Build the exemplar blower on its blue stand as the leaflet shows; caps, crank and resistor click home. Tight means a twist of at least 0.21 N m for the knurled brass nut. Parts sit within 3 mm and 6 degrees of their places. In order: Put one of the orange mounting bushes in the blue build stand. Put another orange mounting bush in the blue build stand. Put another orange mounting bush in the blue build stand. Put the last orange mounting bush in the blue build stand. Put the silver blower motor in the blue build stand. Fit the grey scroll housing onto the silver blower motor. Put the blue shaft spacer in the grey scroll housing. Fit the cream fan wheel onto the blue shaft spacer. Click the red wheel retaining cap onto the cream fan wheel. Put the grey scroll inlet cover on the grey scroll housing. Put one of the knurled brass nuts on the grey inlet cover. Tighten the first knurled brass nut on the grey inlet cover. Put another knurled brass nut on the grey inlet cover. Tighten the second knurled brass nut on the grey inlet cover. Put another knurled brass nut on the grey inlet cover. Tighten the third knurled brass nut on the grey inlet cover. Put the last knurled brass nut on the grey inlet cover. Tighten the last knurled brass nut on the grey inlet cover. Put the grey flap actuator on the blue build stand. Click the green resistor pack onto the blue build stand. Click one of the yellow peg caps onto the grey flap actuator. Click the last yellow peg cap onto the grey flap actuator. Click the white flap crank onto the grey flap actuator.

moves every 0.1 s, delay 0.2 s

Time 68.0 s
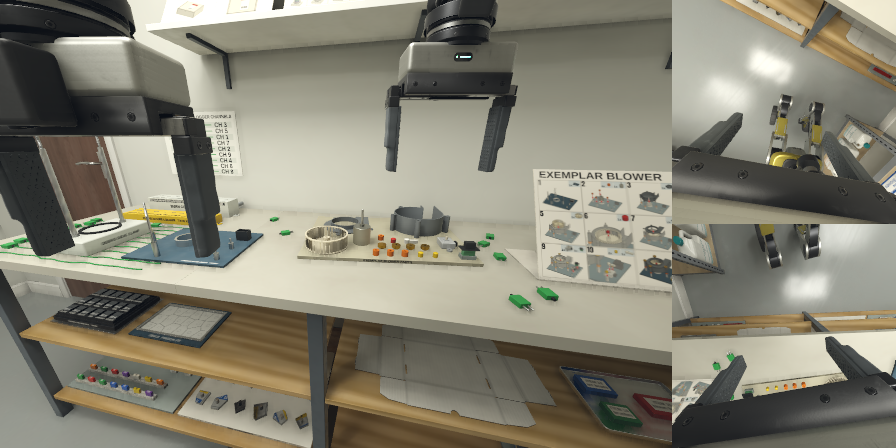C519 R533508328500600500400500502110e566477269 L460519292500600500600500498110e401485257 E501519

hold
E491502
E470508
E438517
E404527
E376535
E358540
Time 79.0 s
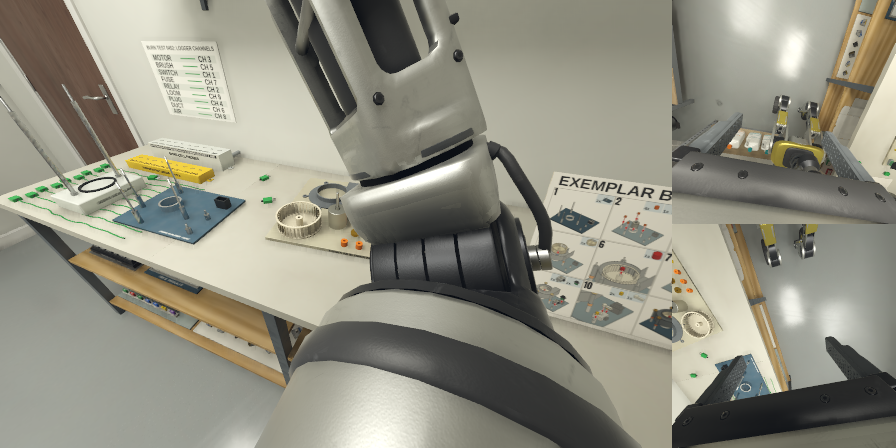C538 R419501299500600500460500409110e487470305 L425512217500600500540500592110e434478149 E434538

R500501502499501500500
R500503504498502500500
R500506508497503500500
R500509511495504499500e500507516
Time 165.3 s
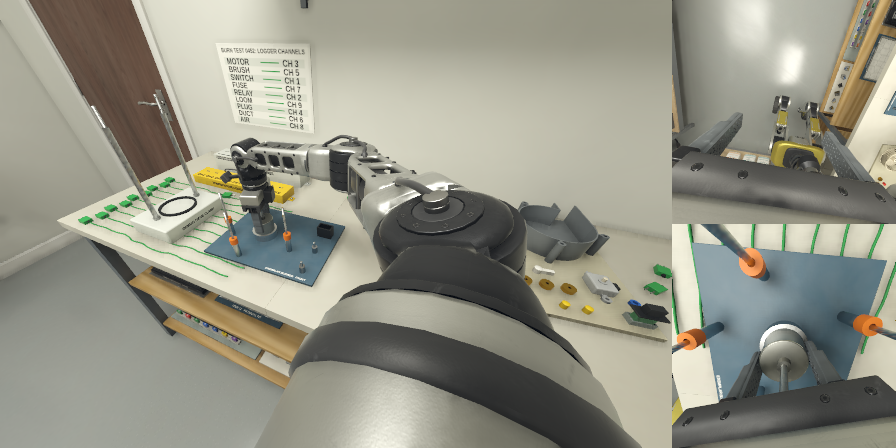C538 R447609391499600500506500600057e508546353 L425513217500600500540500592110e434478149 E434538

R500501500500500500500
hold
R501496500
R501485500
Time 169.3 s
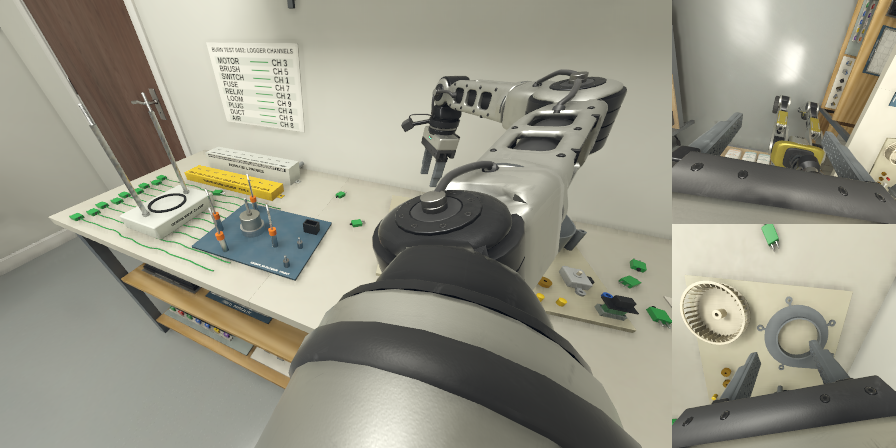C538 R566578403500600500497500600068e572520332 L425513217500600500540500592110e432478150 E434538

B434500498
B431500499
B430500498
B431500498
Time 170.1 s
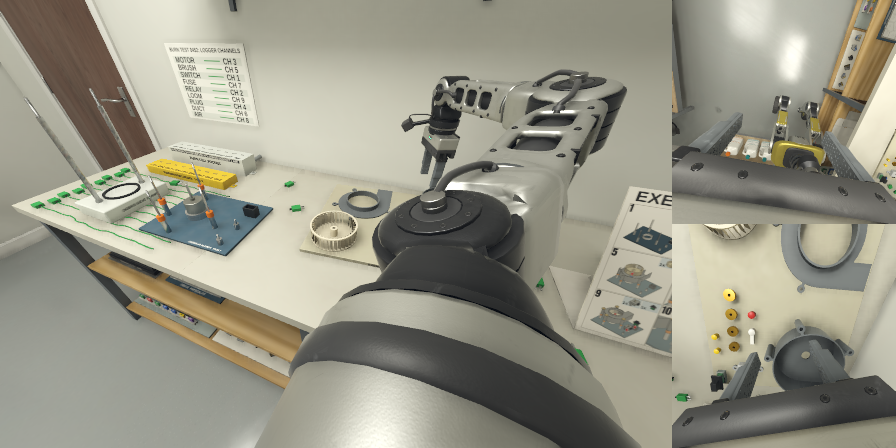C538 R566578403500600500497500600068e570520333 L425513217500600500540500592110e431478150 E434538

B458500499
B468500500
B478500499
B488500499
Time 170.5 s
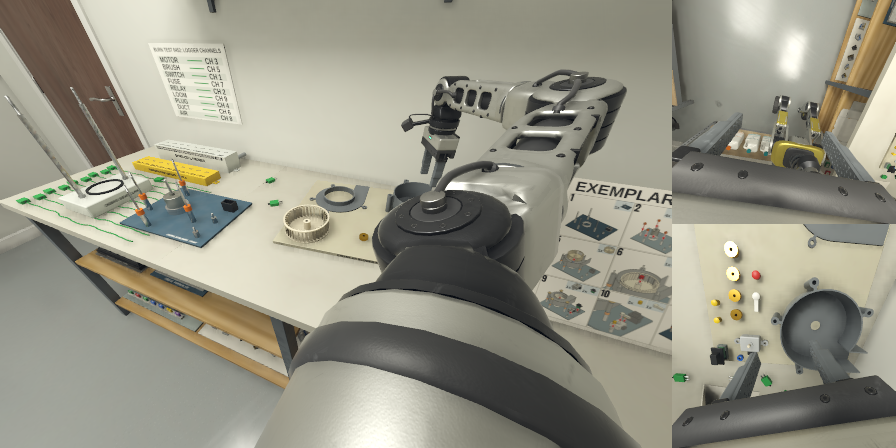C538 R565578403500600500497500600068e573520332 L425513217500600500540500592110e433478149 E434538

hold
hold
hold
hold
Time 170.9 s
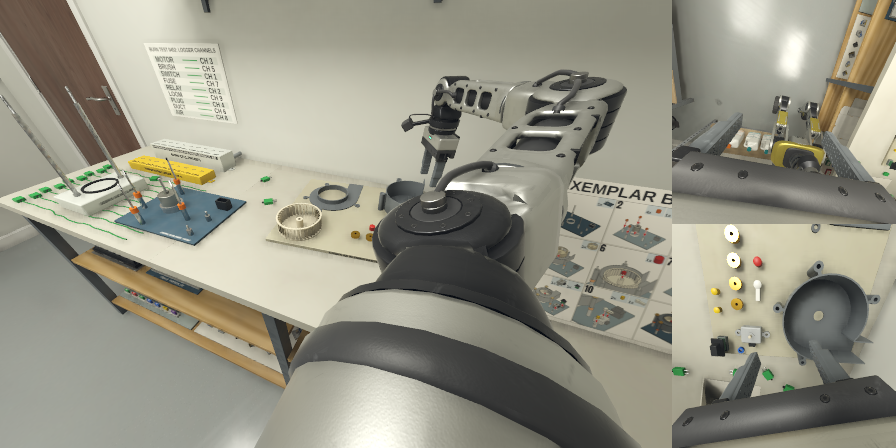C538 R565578403500600500497500600068e573520332 L425513217500600500540500592110e434478149 E434538

hold
hold
hold
R502518500500499500460
R504536499500499500460
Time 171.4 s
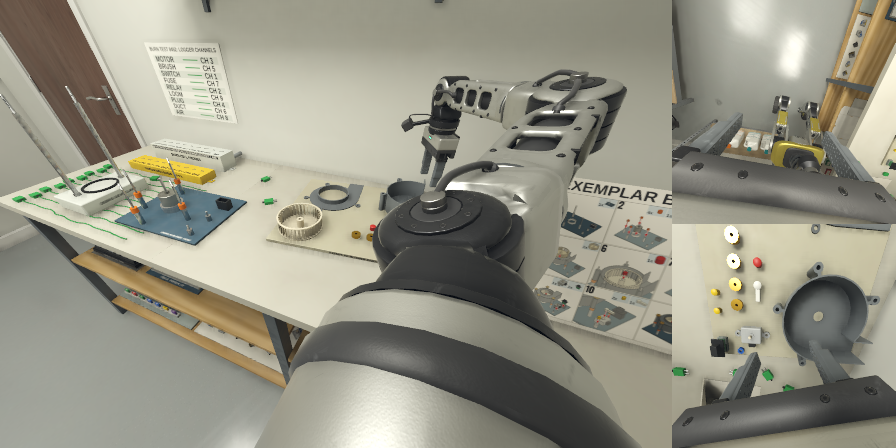C538 R566578403500600500497500600068e574520331 L425513217500600500540500592110e434478149 E434538

R504541500500499500460
R503534500500499500488
R502525500
R501517500
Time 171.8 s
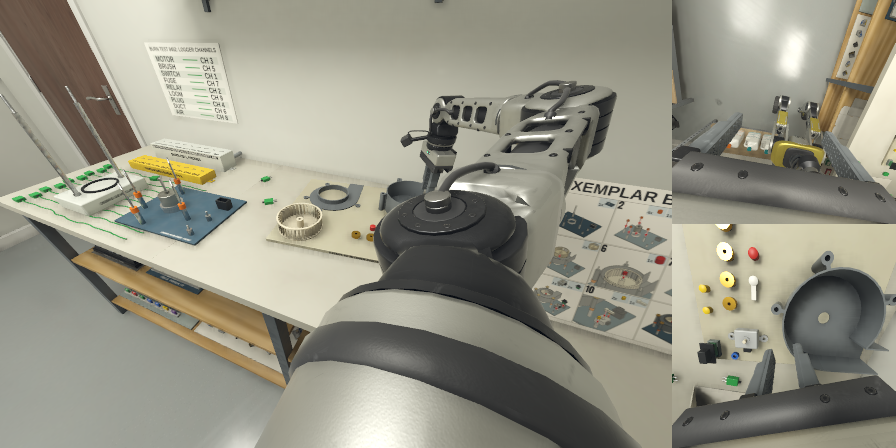C538 R567590403500600500496500600027e574522332 L425513217500600500540500592110e434478149 E434538

R501509500
hold
hold
hold
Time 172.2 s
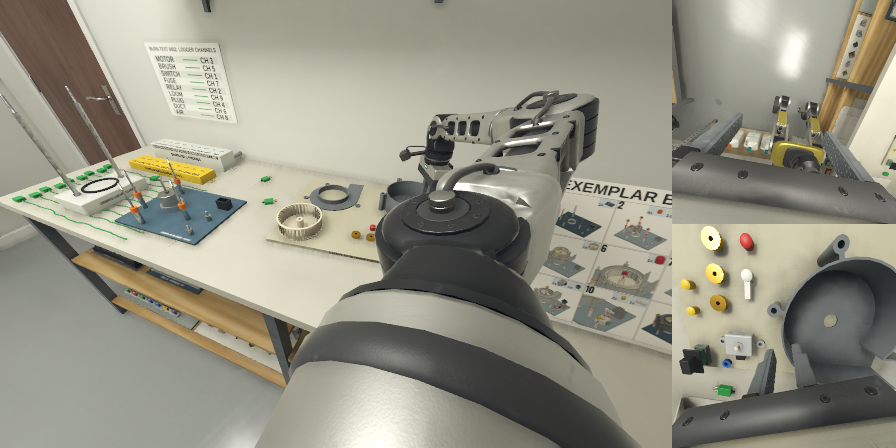C538 R567598403500600500495500600023e573525333 L425513217500600500540500592110e434478149 E434538

hold
R500500500
R499501500
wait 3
R499516501
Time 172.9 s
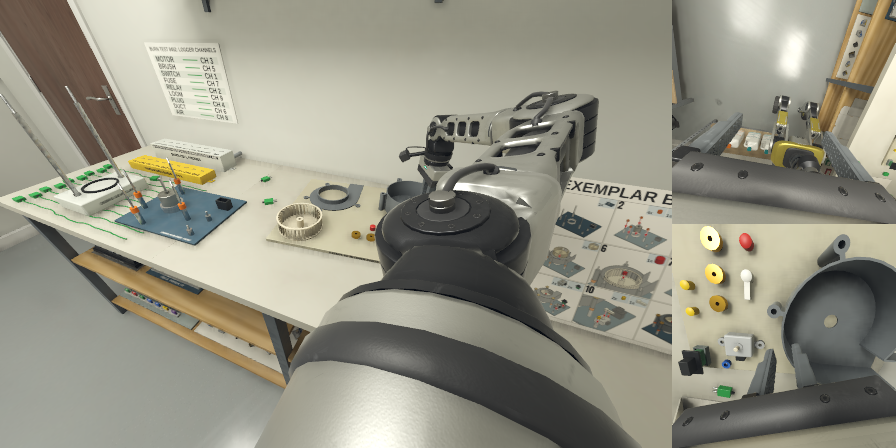C538 R567598403500600500495500600023e573525333 L425513217500600500540500592110e434478149 E434538

R498531501
R498530501e495512506
R499518500
R500508500
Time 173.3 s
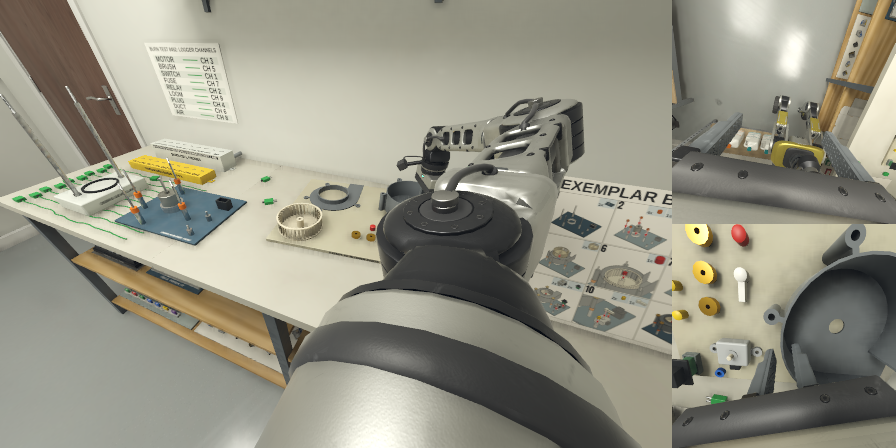C538 R567606403500600500495500600023e571527335 L425513217500600500540500592110e434478149 E434538

hold
hold
hold
R500499499500500500477
hold
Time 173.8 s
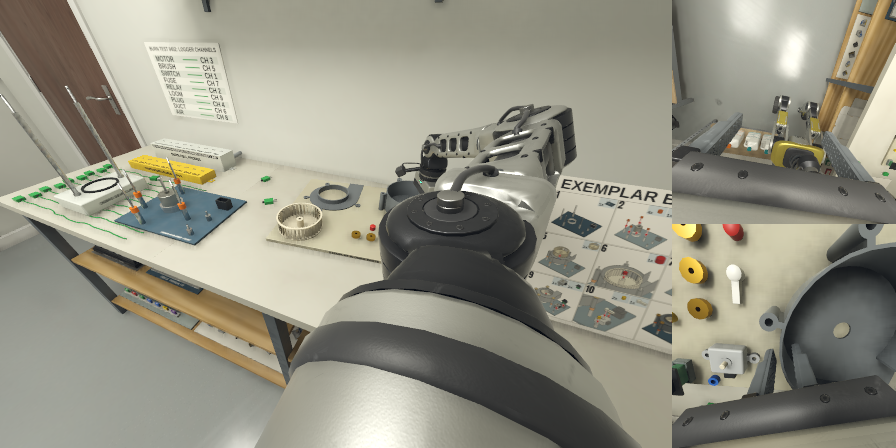C538 R567609403500600500495500600023e571529336 L425513217500600500540500592110e434478149 E434538

R501500500
hold
hold
hold
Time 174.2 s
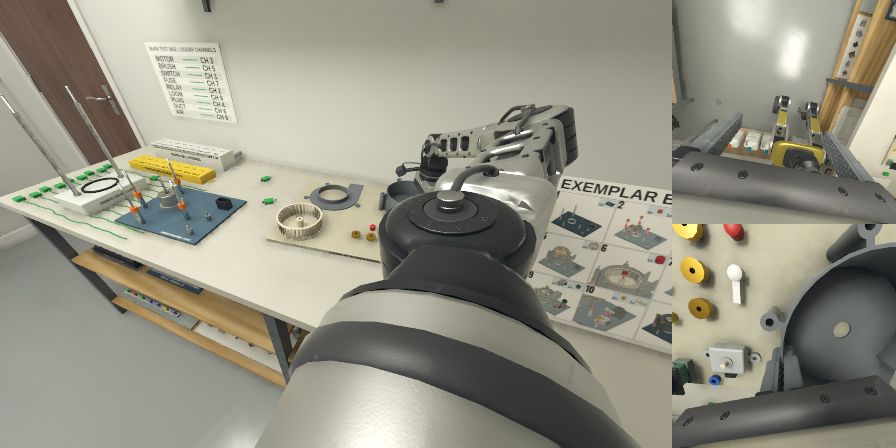C538 R567609403500600500495500600004e571529336 L425513217500600500540500592110e434478149 E434538

R499491500
R497475499
R486466496501501500500
R468469489
R454476485500501500500e506489492
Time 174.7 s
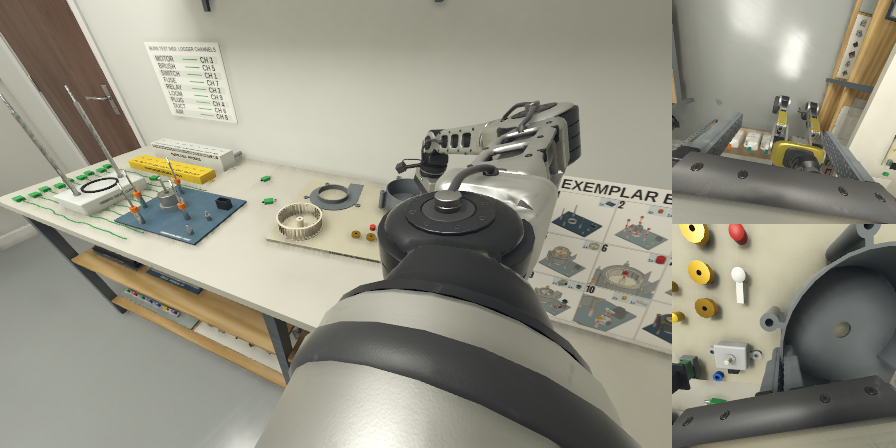C538 R566605403500600499495501600004e571527335 L425513217500600500540500592110e434478149 E434538

R448481484500502500500e502493497
R447483484e499495500
R447483483500501500500e496496503
R447483483500502501500e494500506
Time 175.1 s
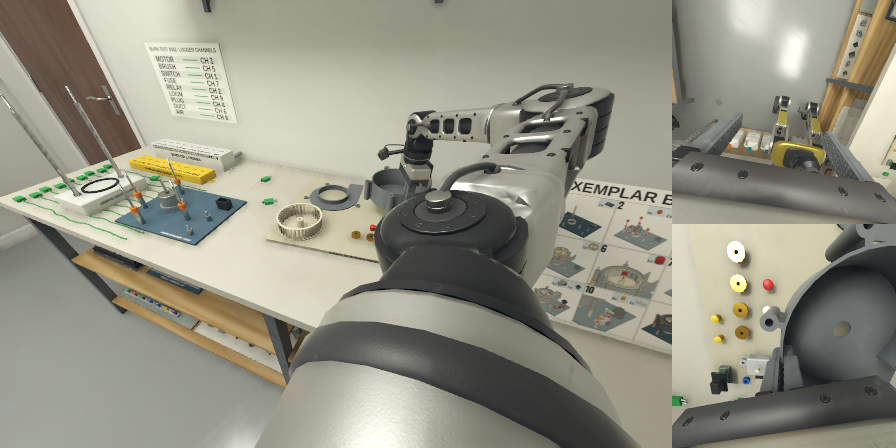C538 R552595398500600500497500600004e574522332 L425513217500600500540500592110e434478149 E434538

R447483483
R448483483500502500500
R448483483
R448483483501501500500
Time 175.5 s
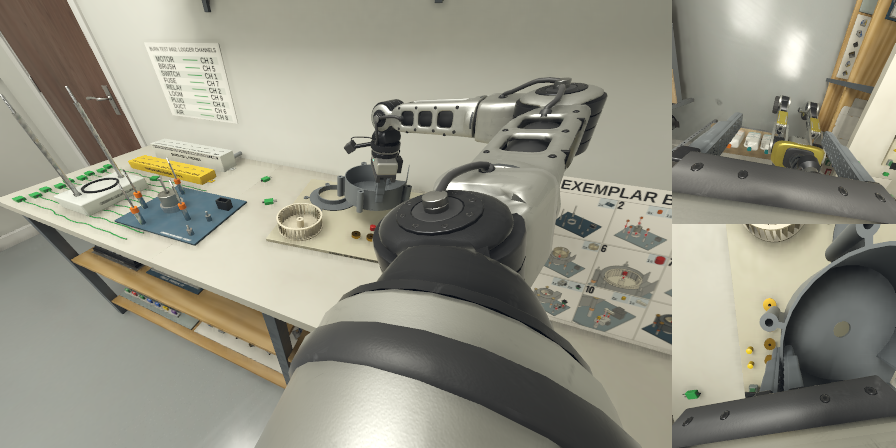C538 R527587390500600500500500600004e571521334 L425513217500600500540500592110e434478149 E434538

R448483483501501501500
R448483483500502501500
R448483483
R448484484500501500500
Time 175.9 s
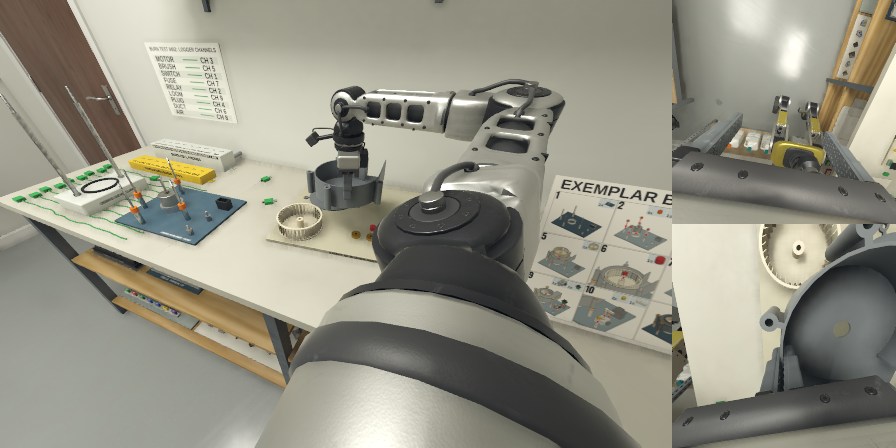C538 R505580383500600500502500600004e563524341 L425513217500600500540500592110e434478149 E434538

R450484484501501500500
R457486486501502501500
R467489490
R479493494
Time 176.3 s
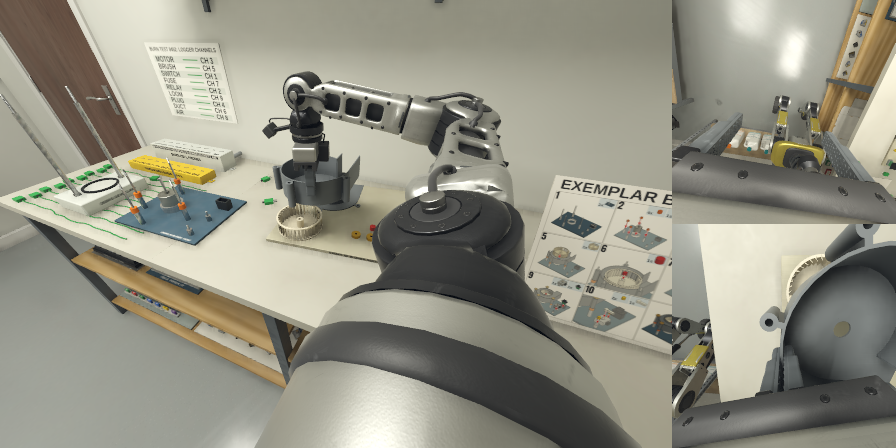C538 R483573376501600499505501600004e549530350 L425513217500600500540500592110e434478149 E434538

R491497497
hold
hold
R500499500 B502500500
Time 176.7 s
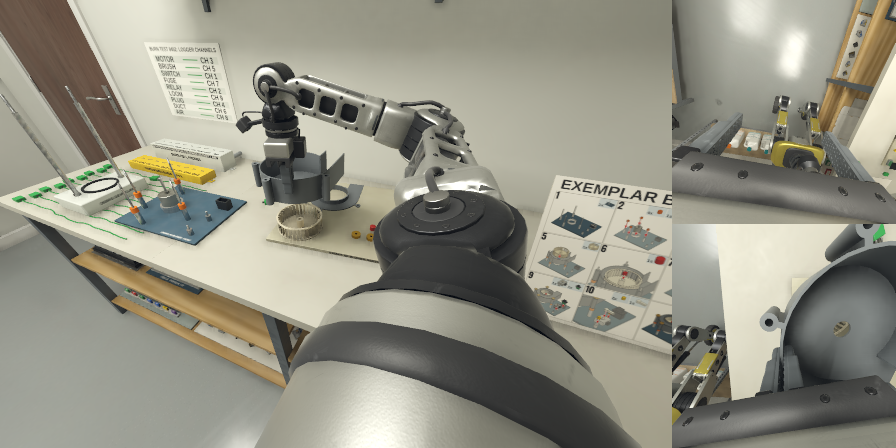C538 R473570372500600500506501600004e540533353 L425513217500600500540500592110e434478149 E434538

B509500500
R500499500501500499500 B518500500
R499500501 B527500501
B535500501
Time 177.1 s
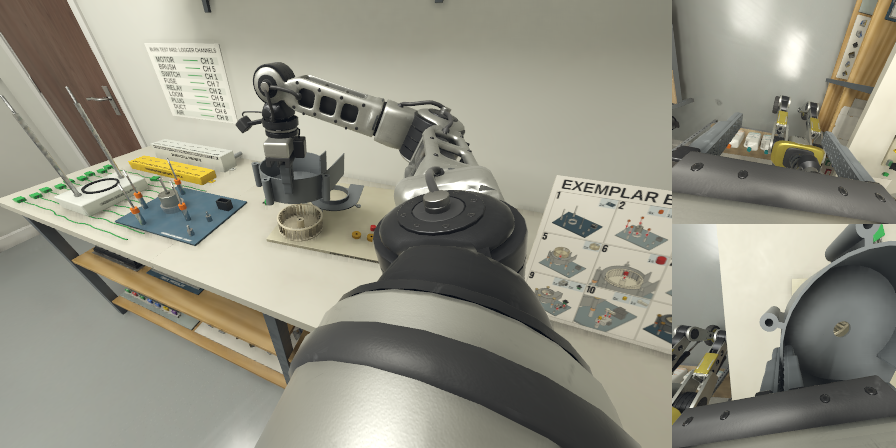C538 R473570372499600499506501600004e539533353 L425513217500600500540500592110e433478149 E434538

B543500501
B551500501
B557500502
B562500502
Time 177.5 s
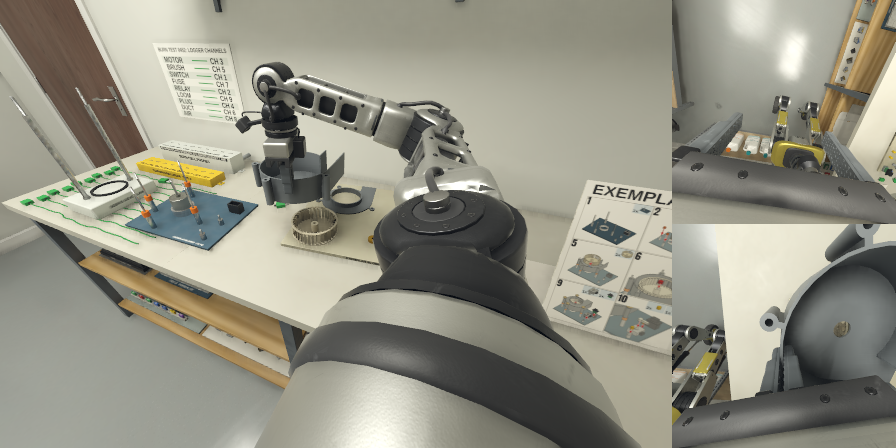C538 R473570372500600500506500600004e539533353 L425513217500600500540500592110e434478149 E434538

B566500501
B569500501
B571500502
B571500502
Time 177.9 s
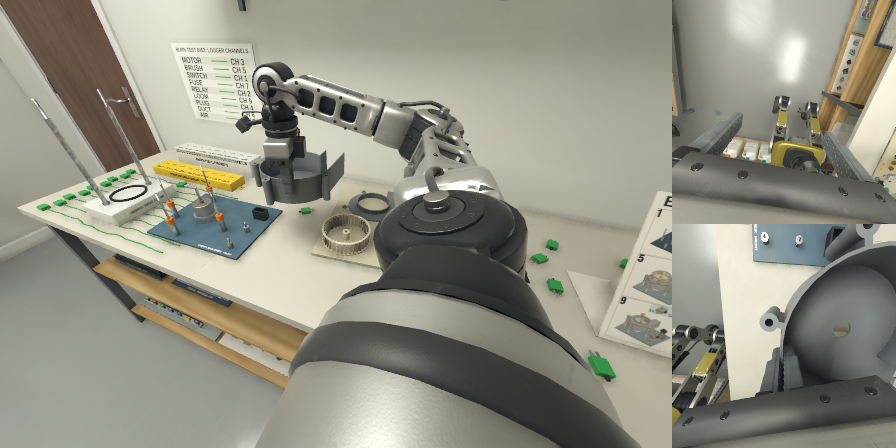C538 R473570372500600500506500600004e540533353 L425513217500600500540500592110e434478149 E434538

B571500502
B569500501
B566500501
B561500501
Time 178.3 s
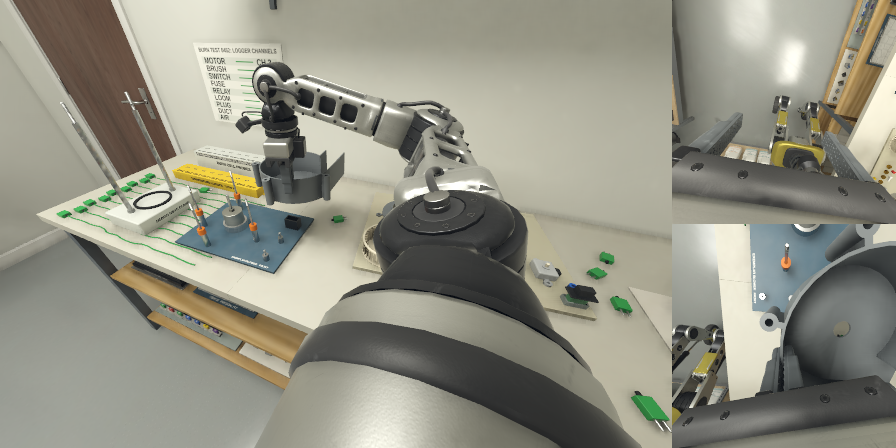C538 R473570372500600500506500600004e540533353 L425513217500600500540500592110e434478149 E434538

B556501502
B549501502
B542500501
B534500501
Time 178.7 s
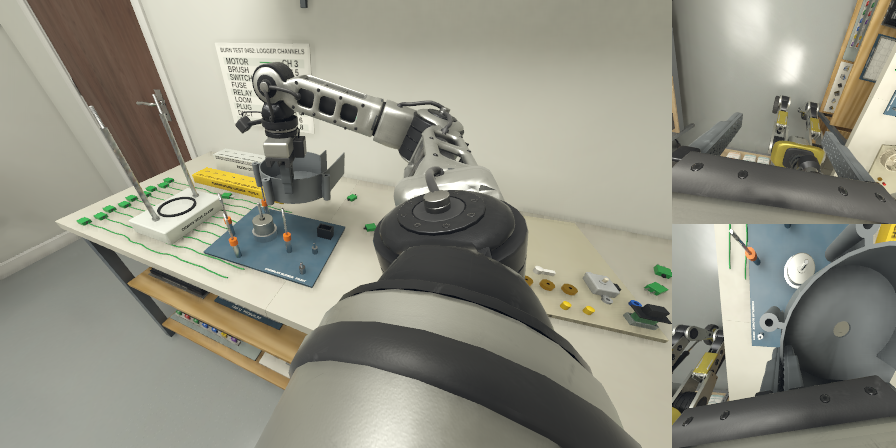C538 R473570372500600500506500600004e540533352 L425513217500600500540500592110e434478149 E434538

B526500500
B517500500
B508500500
hold
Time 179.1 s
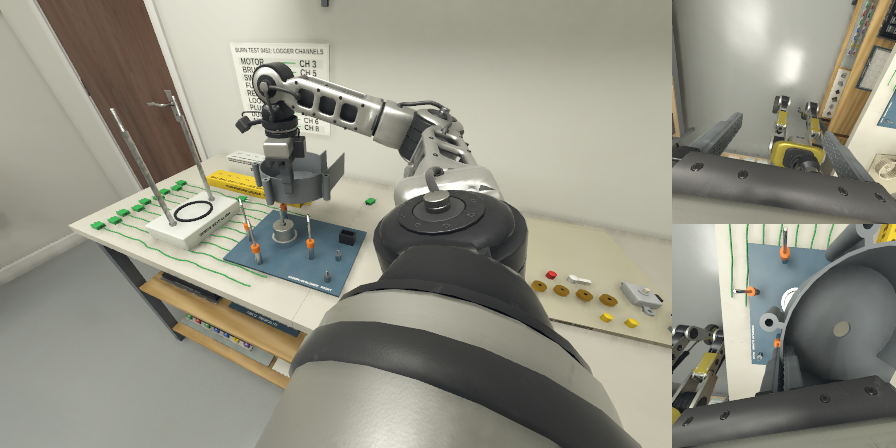C538 R473570372500600500506500600004e539533353 L425513217500600500540500592110e433478149 E434538

hold
hold
hold
hold
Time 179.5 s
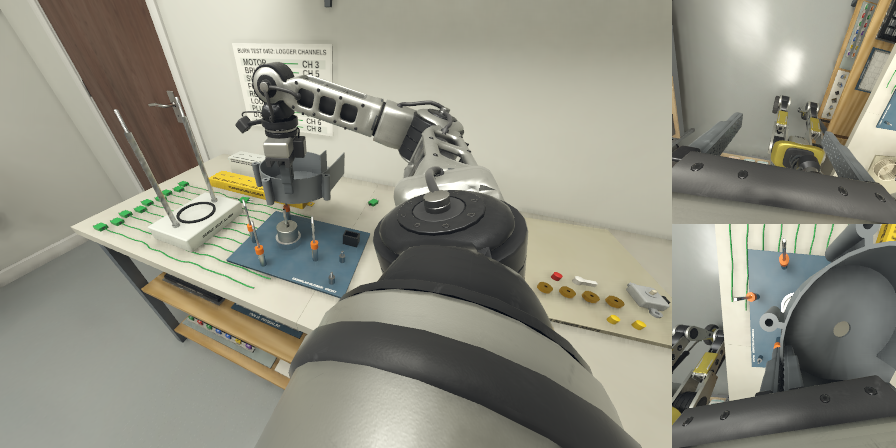C538 R473570372500600500506500600004e540533353 L425513217500600500540500592110e434478149 E434538

hold
hold
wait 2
R490501485
R481503470
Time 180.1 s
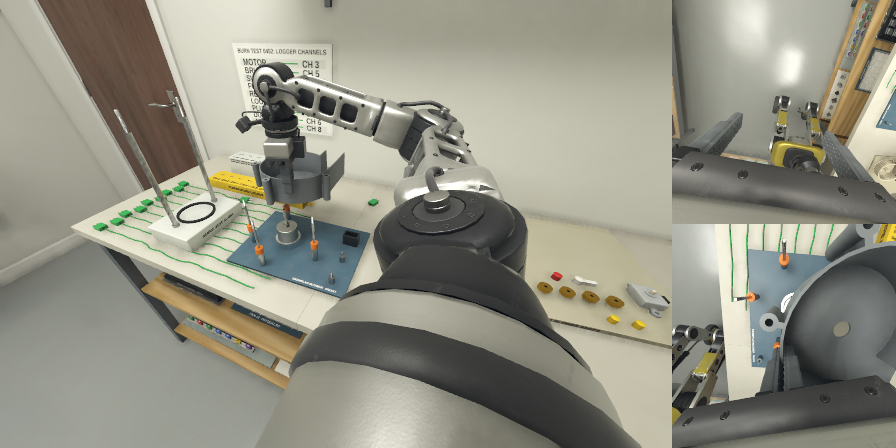C538 R473570372500600500506500600004e540533353 L425513217500600500540500592110e434478149 E434538

R479504466501500500500
R483504473
R490504485
R497504495
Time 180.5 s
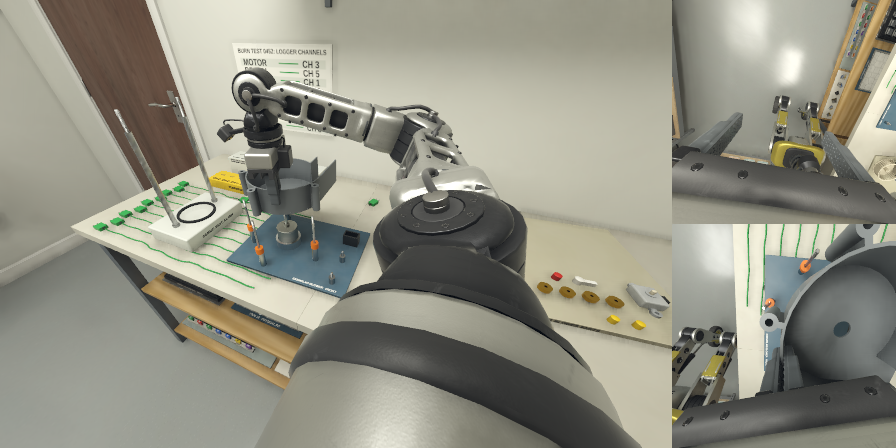C538 R466571362500600500506500600004e536535354 L425513217500600500540500592110e434478149 E434538

R500504500
R501506500
R500513500
R500521500
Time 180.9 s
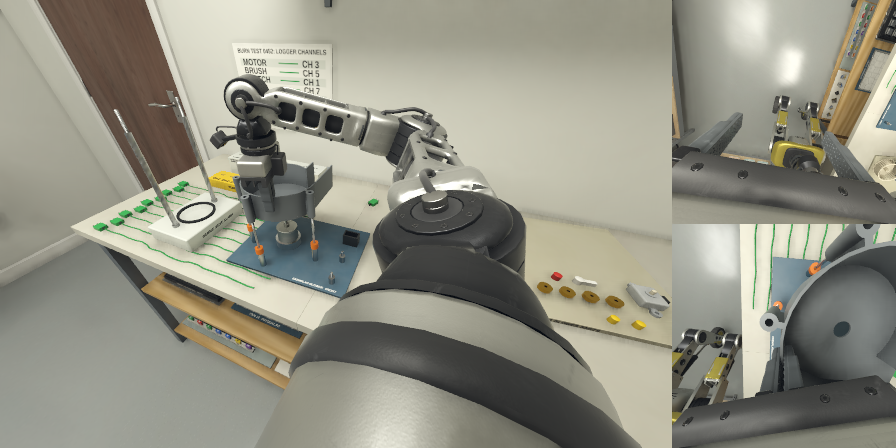C538 R465573359500600500506500600004e534536354 L425513217500600500540500592110e434478149 E434538

R500526501
R500527500
R500527500
R501526500
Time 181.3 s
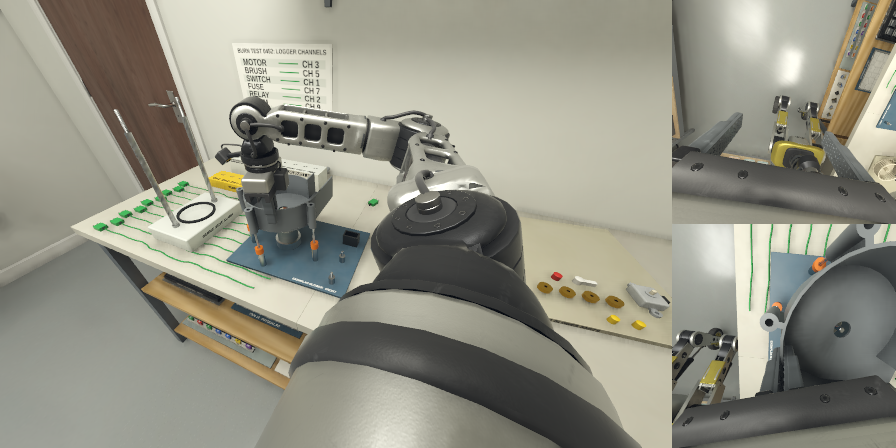C538 R465581359500600500506500600004e536536353 L425513217500600500540500592110e434478149 E434538

R500522500
R500516500
R500508500
hold
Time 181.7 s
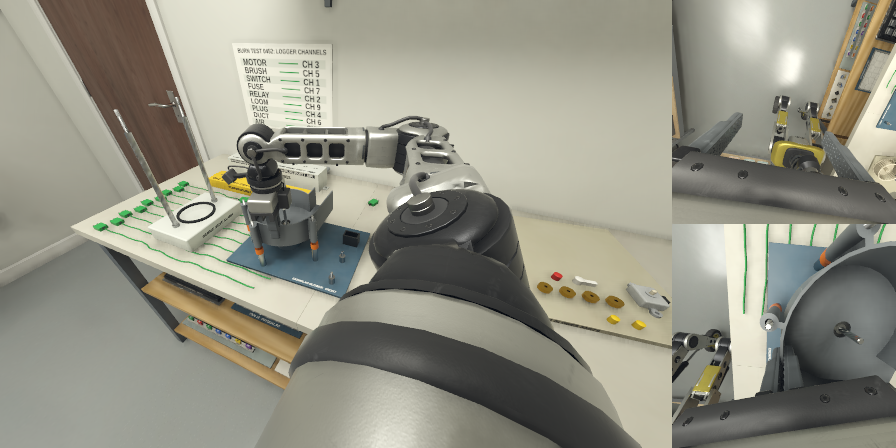C538 R465593359500600500506500600004e536538353 L425513217500600500540500592110e434478149 E434538

hold
hold
R500501500500500499510
hold
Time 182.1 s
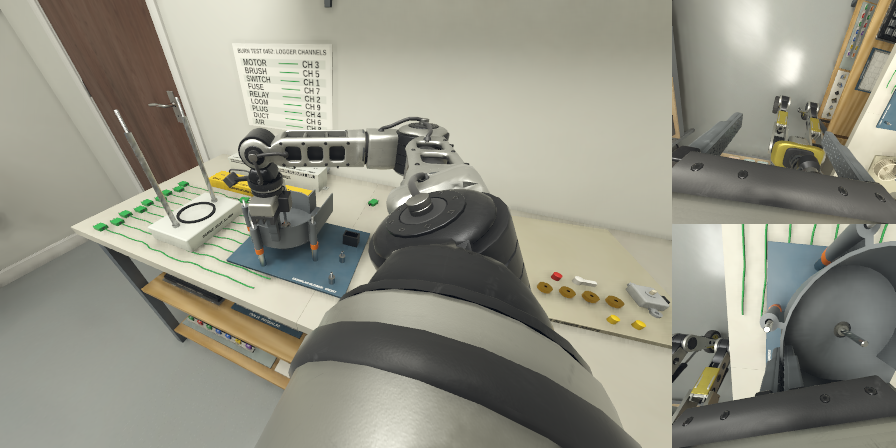C538 R465594359500600500506500600004e537538353 L425513217500600500540500592110e434478149 E434538

hold
hold
R500497500
R500487500
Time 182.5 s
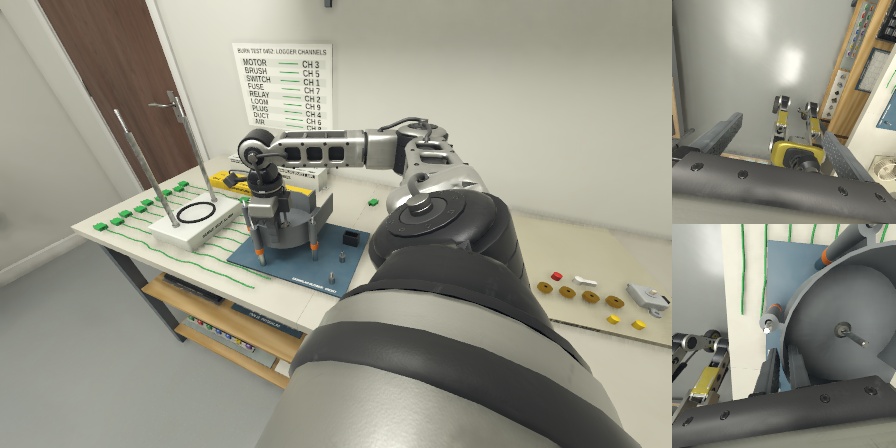C538 R465595359500600500506500600014e536538353 L425513217500600500540500592110e434478149 E434538

R502475501500501500500
R508463503500504500500
R518460504500507500500
R533474508500512500500
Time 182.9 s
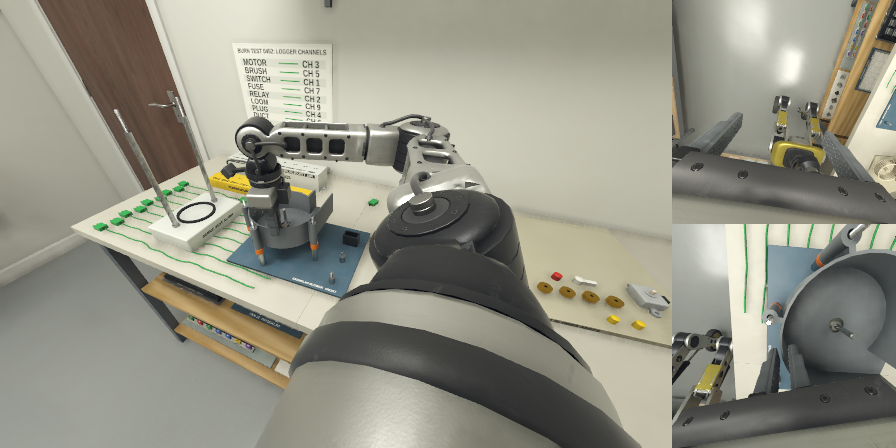C538 R465589359500600500507500600014e537537353 L425513217500600500540500592110e434478149 E434538

R545491511500517500500
R551499513500519500500
R551500513500520500500e543477477
R550500513500520500500e539481475
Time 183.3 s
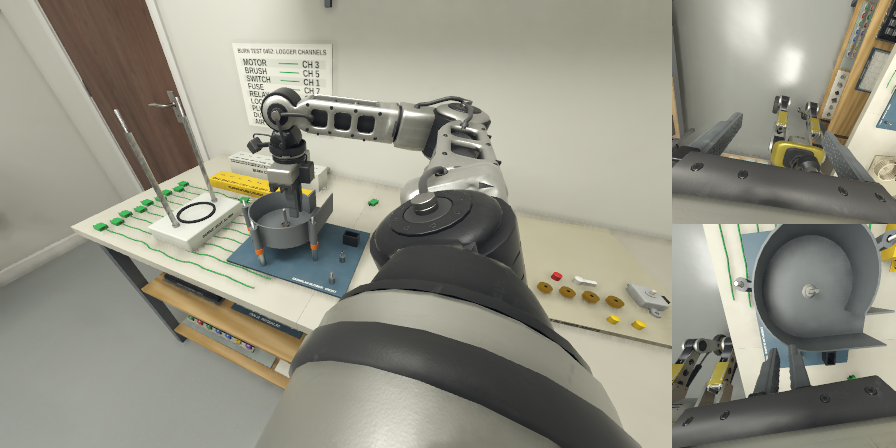C538 R480578363500600500527499596014e548530350 L425513217500600500540500592110e434478149 E434538

R550500513499519500500
R551500513499519500500
R550500513500519500500
R550500512500519500500
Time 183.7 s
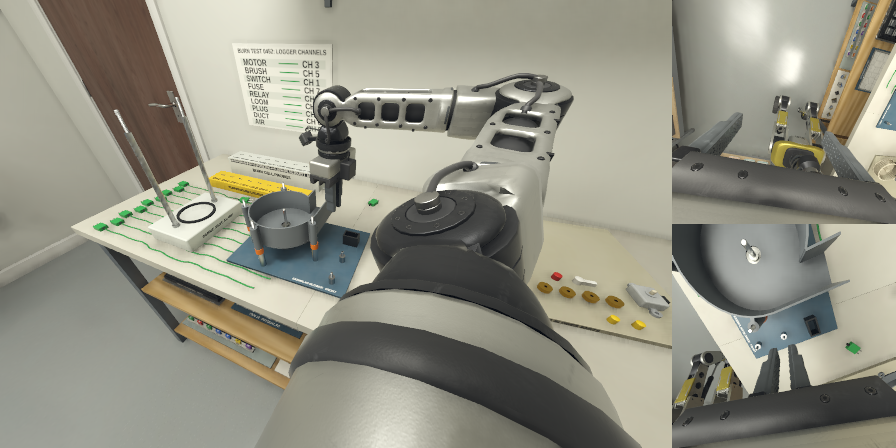C538 R502578369500600500553500585014e565521339 L425513217500600500540500592110e434478149 E434538

R550500513500519499500
R550500513500520499500e517492477
R550500513500520500500e516496478
R550500513500519500500e513498481
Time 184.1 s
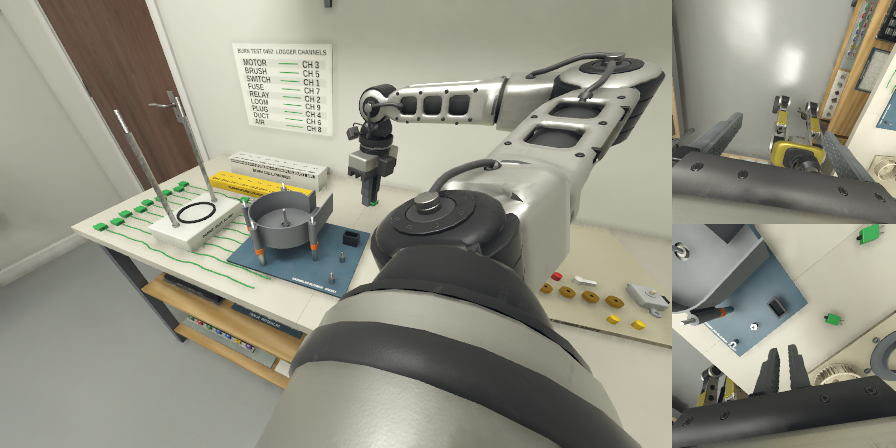C538 R523578374500600500575500566014e576515328 L425513217500600500540500592110e434478149 E434538

R550500513500519500500
R548500512500518499500
R544500511500517499500
R535500509500514500500
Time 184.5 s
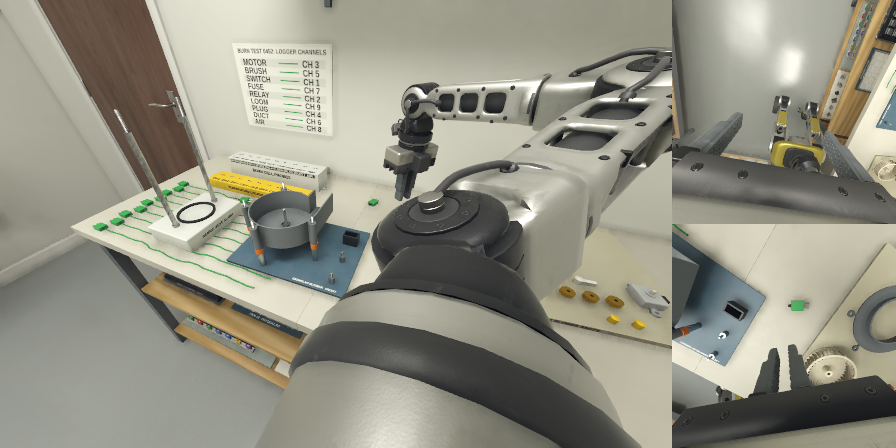C538 R544578380499600500591501542014e581513319 L425513217500600500540500592110e434478149 E434538

R525500506501510500500
R513500503
R504500501500501499500
hold
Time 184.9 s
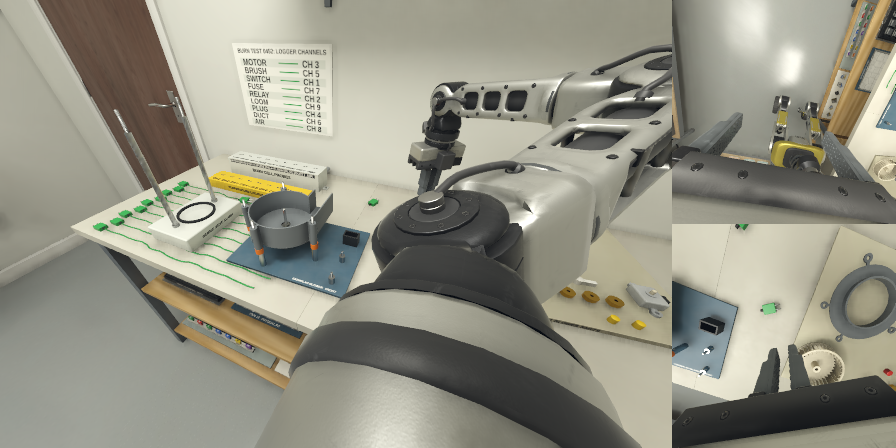C538 R558578383499600500597500525014e583513316 L425513217500600500540500592110e434478149 E434538

hold
B499500500
B495500499
B487500498
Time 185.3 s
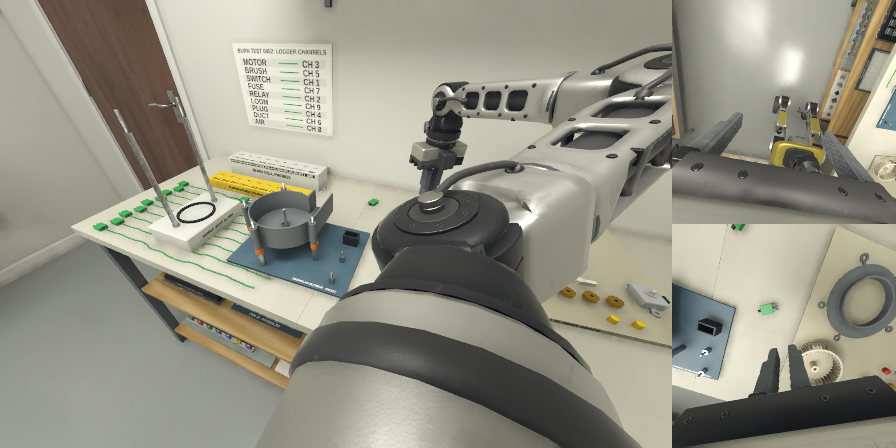C538 R558578383500600500597500525014e583512316 L425513217500600500540500592110e434478149 E434538

B477500497
B468500496
B461500495
B454500493
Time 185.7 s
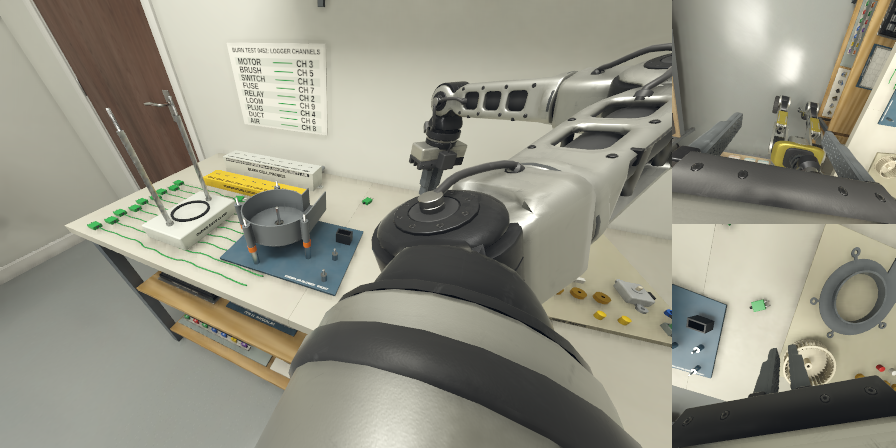C538 R558578383500600500597500525014e582512317 L425513217500600500540500592110e433478149 E434538

B447501492
B441501492
B436501491
B433500491
